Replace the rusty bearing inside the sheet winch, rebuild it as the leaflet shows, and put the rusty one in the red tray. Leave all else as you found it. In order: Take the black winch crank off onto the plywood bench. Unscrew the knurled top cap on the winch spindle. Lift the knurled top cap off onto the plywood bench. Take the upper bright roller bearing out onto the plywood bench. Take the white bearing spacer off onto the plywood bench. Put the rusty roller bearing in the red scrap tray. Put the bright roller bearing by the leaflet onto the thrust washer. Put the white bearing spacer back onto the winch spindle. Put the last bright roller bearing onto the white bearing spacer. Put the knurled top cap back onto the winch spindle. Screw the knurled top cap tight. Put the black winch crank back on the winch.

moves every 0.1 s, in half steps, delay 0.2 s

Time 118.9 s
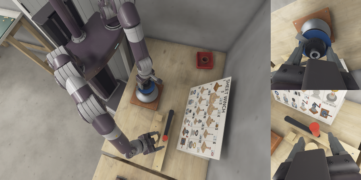C568 R512729265566571524534500406070e445633286 L495708341500600500573500569068e476593376

L500498504501380498500
L498498503500378500500
L499498502500380500500
L501498503501380498500
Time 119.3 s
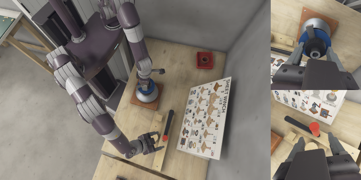C568 R512729265566571524534500406070e445633285 L495708341500600500504500600068e476593376

L501500503501380498500
L498500503501380498500
L498498503500380500500
L499498502500378500500
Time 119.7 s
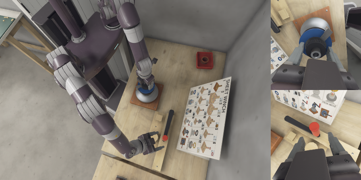C568 R512729265566571524534500406070e445633285 L495708341500600501425500566068e476593376

L501498503500378500500
L500498504501380498500
L498498503501380498500
L499498502500380500500
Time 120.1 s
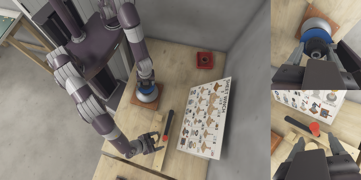C568 R512729265566571524534500406070e445633285 L495708341500600501401500483068e476593376

L499498502498380499500
L498498503501380498500
L498498503500378500500
L501498503498378499500
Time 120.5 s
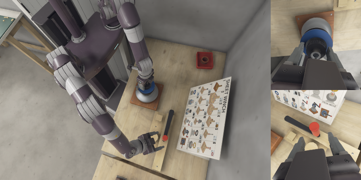C568 R512729265566571524534500406070e445633285 L495708341500600500451500413068e476593376

L501500503501380498500
L498500503500380500500
L498498503498380499500
L500498504501380498500
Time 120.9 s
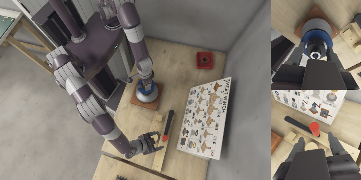C568 R512729265566571524534500406070e445633285 L495708341499600501537501407068e476593376

L501498503501380498500
L499498502500380500500
L499498502498380499500
L498498503501406498500
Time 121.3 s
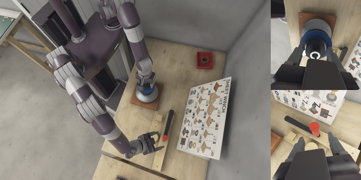C568 R512729265566571524534500406070e445633285 L495708341500600500596500470068e476593376

L498498503501454498500
L499498502500488500500
hold
hold
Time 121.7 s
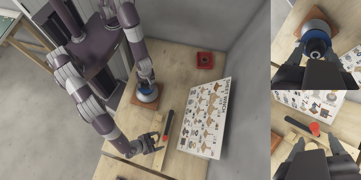C568 R512729265566571524534500406070e445633285 L495708341500600500597500524068e476593376

R515510509500500500492 L500500504500500500460
R529524513500500500486 L500500504500508500460
R537534515 L500498504500550500460
R540534515498502499496 L501498503498594499490
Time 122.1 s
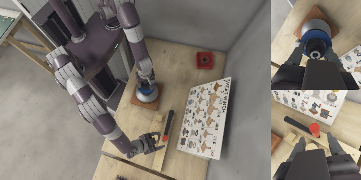C568 R514731266566571525534501406056e446634286 L494708341500600500597500523056e476593376

R536532514 L501498503498616499490
R528526512 L501498503500622500490
R516516508 L501498503500622500500
R507504504 L501498503500620500500
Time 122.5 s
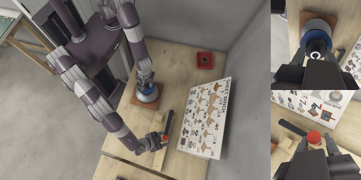C568 R521738268566571524534500406052e450644288 L495708341500600500591500458055e476593376

L500498504500620500500
L500498504500622500500
L500498504502622501500
L500498504502620501500
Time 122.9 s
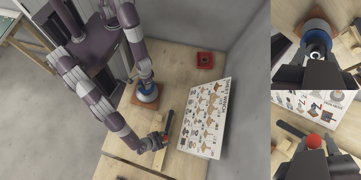C568 R523740269567571524534500406052e452647289 L495708341500600500524500403055e476593376

L499498506500620500500
L499498506500620500500
L499498506502622501500
L499498506502622501500
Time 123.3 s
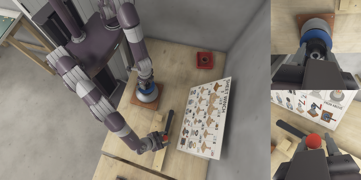C568 R523740269567571524534500406052e452647289 L495708341501600499439500420055e476593376

L500498507502620501500
L500498507502620501500
L500498507500620500500
L500498507500622500500
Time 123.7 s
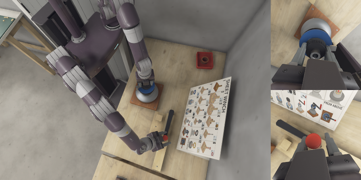C568 R523740269567571524533500406052e452647289 L494708341501600500400501497055e476593376

L501498505502622501500
L503498507502620501500
L503498507500620500500
L503498507500620500500
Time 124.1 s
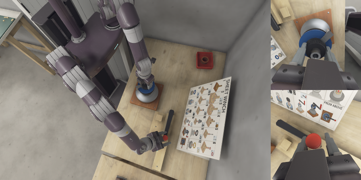C568 R523740269567571524534500406052e452647289 L494708341500600499435501576055e476593376

L503498507501620498500
L504498505501620498500
L502498504500622500500
L502498504500614500513
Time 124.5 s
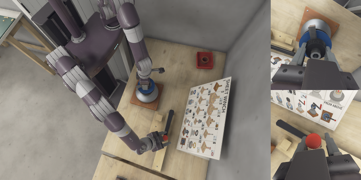C568 R523740269567571524534500406052e452647289 L494709341500600499518501598055e476593376

L502498504500572500500
hold
L501498503498504499500
L499498502498492499500
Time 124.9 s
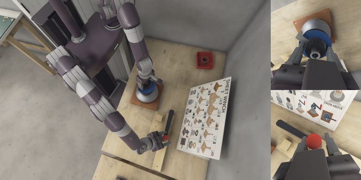C568 R523740269567571524534500406052e452647289 L495709341499600500574500567068e476594376

L498498503501450498500
L498498503501406498500
L499498502500384500500
L501498503500380500500
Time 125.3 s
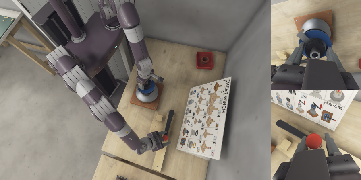C568 R523740269567571524534500406052e452647289 L495709341500600500556500583068e476593376

L500498504500378500500
L498498503500378500500
L498498503500380500500
L499498502501380498500
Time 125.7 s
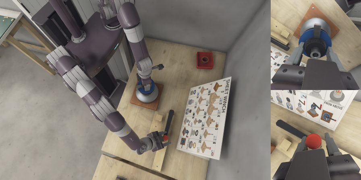C568 R523740269567571524534500406052e452647289 L495708341500600500471500596068e476593376

L499498502501380498500
L499500502500380500500
L500500504500380500500
L500498504500380500500
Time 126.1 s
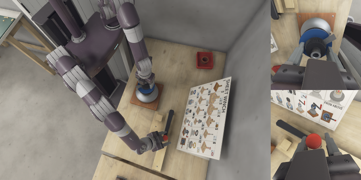C568 R523740269567571524534500406052e452647289 L495708341500600500408500538068e476593376

L500498504500380500500
L499498502500388500460
L499498502500430500460
L501498503500474500460
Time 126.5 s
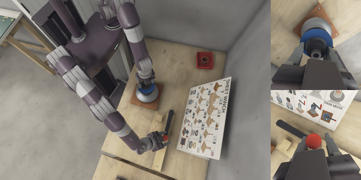C568 R523740269567571524534500406052e452647289 L495708341500600500412500453067e476594376

L501498505500496500490
L501498505500508500490
L501498505500550500490
L502498504500594500500
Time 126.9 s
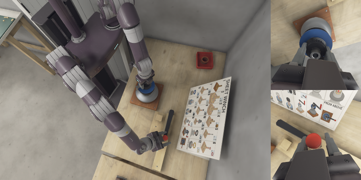C568 R523740269567571524533500406052e452647289 L494708341500600500424500436053e476594376

L502498504500618500500
L502498504498622499500
L502498504500622500500
L500498504500614500500
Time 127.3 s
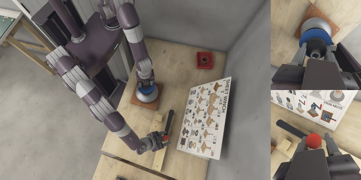C568 R523740269567571524534500406052e452647289 L494709341500600500400500497053e476594376

L500498504500574500500
L500498504500530500500
hold
hold
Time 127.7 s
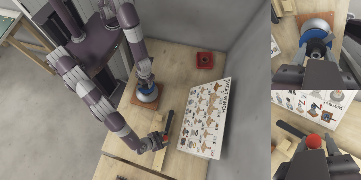C568 R523740269567571524534500406052e452647289 L494709341501600500418501557053e476594376

L501498505500524500500
L501498505500546500500
L500498504500556500500
L500498504500558500500
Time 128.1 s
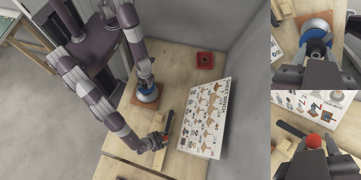C568 R523740269567571524533500406052e452647289 L494709341501600500425501566053e476594376

L500498504500558500500
L500498504500558500500
L500498504500558500500
L500498504502556501500
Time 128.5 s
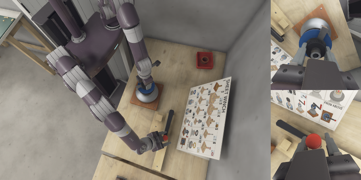C568 R523740269567571524534500406052e452647289 L494709341501600499457501590053e476594376

L500498504502544501500
L500498504500496500490
L498498503498482499490
L498498503498492499490
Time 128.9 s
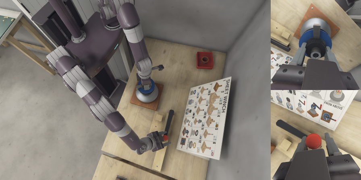C568 R523740269567571524534500406052e452647289 L495709341501600500486500599055e476594376

hold
hold
R498496503500500500460 L498498503500514500500
R498496503500500500460 L498498503500526500500
R498498503500500500460 L498498503500524500500
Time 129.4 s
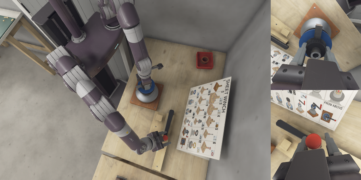C568 R523740269567571524534500406052e452647289 L495709341501600499478501598053e475593376

R500494504500500500490 L498498503500514500520
R500478504500500500490
R499458502500500500490 L501496503
R498440503 L501478503
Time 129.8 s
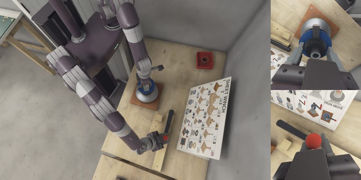C568 R523739269566571524533500406031e452646289 L494709341501600500489501599075e475594376

R497428505 L500458504
R497410505 L502442513
R495396509 L507438527500498500505
R485392517 L516450554499496502500
